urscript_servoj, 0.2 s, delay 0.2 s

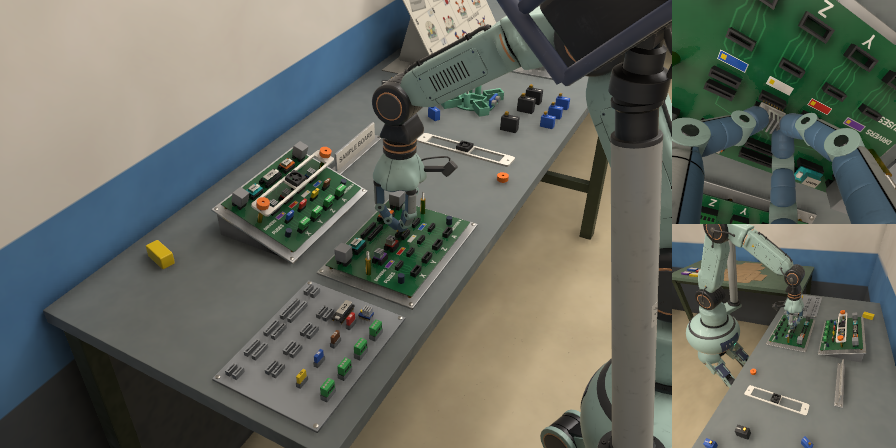R joints -16 11 103 -1 56 -91, 423 127 52, -2 3 -100, -29 96 4, 6, tips 0 -22 146, 6 2 148, -5 2 147. Torso joints 154. Base. Camera -335 869 820, 64 -50 -59, -64 -76 -6
servoj([-0.2734, 0.1922, 1.7922, -0.0214, 0.9784, -1.5846])
rq_move(244)
set_thumb([0.000, -0.022, 0.146])
set_index([0.006, 0.002, 0.148])
set_middle([-0.005, 0.002, 0.147])
set_torso([0.154])
set_base([0.000, 0.000, 0.0000])

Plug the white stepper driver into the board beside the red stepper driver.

servoj([-0.2762, 0.2063, 1.7897, -0.0314, 0.9765, -1.5755])
rq_move(233)
set_thumb([0.000, -0.009, 0.141])
set_index([-0.014, -0.008, 0.134])
set_middle([0.014, -0.008, 0.135])
